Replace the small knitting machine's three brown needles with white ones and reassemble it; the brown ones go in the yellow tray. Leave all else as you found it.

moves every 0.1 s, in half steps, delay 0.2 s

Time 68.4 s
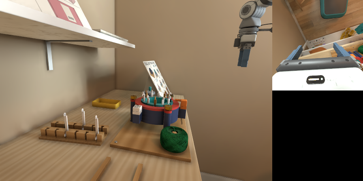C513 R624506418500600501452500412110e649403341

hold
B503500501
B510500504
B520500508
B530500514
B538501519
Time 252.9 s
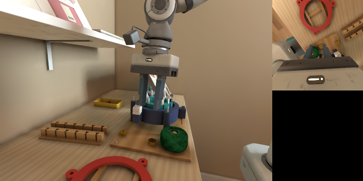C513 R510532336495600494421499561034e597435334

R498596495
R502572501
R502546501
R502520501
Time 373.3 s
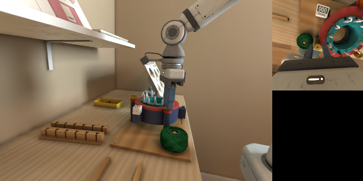C513 R530540366500600500493500600031e605434337

R502460501500428500500
R506466507500418500500
R510474518498412499505
R517488530498404499500
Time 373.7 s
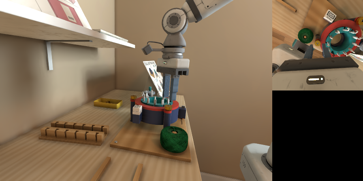C513 R530532366499600500457499590031e608434336

R526496540500396500500
R531502547500390500500
R533502548500386500500
R532502550500386500500
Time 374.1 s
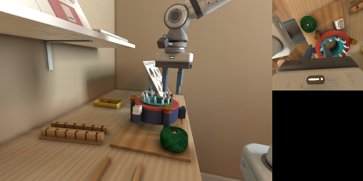C513 R534529371500600500410500544036e611434335

R532500550500386500500
R532502550500384500500
R532502550500384500500
R533502548502384501500
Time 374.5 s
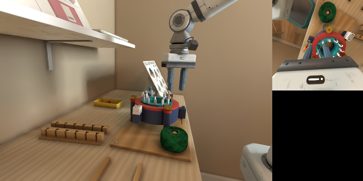C513 R540529381500600499406499465036e611434336

R533502548502386501500
R533502548502386501500
R532502550500386500500
R531502549500388500500
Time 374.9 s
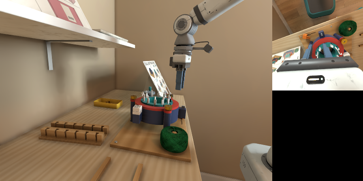C513 R547530391499600500461500408036e611434337

R528502545502394501500
R525504538502410501500
R520512529503428499500
R513540519501452498500
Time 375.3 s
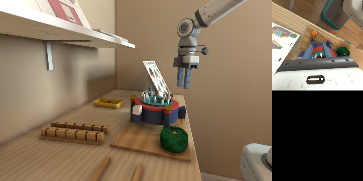C513 R553530402499600499538500408036e610434339

R508568510500472500500
R505592504500488500500
R502596501
R500578500
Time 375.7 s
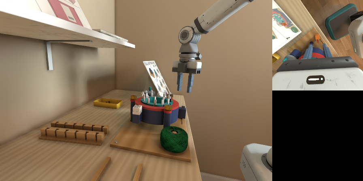C513 R556538406500600500570500428036e607434344

R498550499
R501522498
R500506500
hold
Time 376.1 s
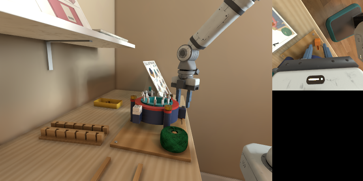C513 R556554406500600500571500430036e601436351

hold
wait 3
R500510500
R500520500
R498532499
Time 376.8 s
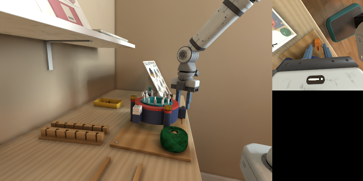C513 R556555406500600500571500430036e601436352

R499538497
R501536498
R500528500
hold
